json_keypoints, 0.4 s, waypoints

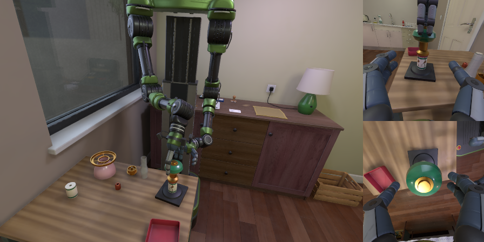R 551 83 937, 0 0 -100, -98 21 0, 98, tips 0 -59 146, 12 56 146, -12 57 147. L 428 107 877, 98 -19 0, -19 -98 0, 107, tips 0 62 146, 12 -62 147, -12 -61 146. Base. Camera 1175 179 1420, -91 -11 -41, -14 99 6
{"right": {"points": [551.6, 83.5, 1057.2, 609.4, 70.7, 937.2, 493.6, 95.8, 937.2], "thumb": [0.0, -58.9, 145.8], "index": [11.5, 56.4, 146.4], "middle": [-11.5, 56.9, 146.6]}, "left": {"points": [309.7, 129.4, 876.3, 415.7, 44.5, 876.7, 439.5, 169.1, 876.3], "thumb": [0.0, 62.3, 145.5], "index": [11.5, -61.7, 146.7], "middle": [-11.5, -61.5, 146.4]}, "base": [0.0, 0.0, 0.000]}

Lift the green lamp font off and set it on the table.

{"right": {"points": [551.3, 82.6, 1030.0, 602.2, 71.1, 909.9, 499.9, 93.3, 910.1], "thumb": [0.0, -52.5, 145.8], "index": [11.5, 46.8, 146.3], "middle": [-11.5, 48.9, 146.5]}, "left": {"points": [309.7, 129.3, 876.2, 415.6, 44.6, 876.5, 439.5, 168.8, 876.2], "thumb": [0.0, 62.0, 145.6], "index": [11.5, -61.3, 146.8], "middle": [-11.5, -62.1, 146.1]}}
